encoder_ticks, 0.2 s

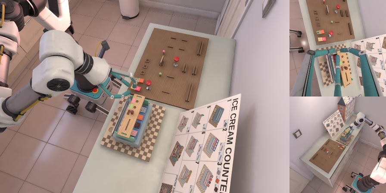R joints 60 63 -29 108 -94 91 -111, 565 -248 1039, 40 34 -85, 80 -58 15, 19, tips 0 -16 200, 14 8 200, -14 8 200. Torso joints 296. Base. Camera 776 -540 1615, -22 43 -88, 92 40 -4
2736,2763,1718,3272,974,3082,787,19,0,-16,200,14,8,200,-14,8,200,296,0,0,2048

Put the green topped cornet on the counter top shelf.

2847,2616,1607,3224,890,3208,942,19,0,-16,200,14,8,200,-13,8,200,296,0,0,2048
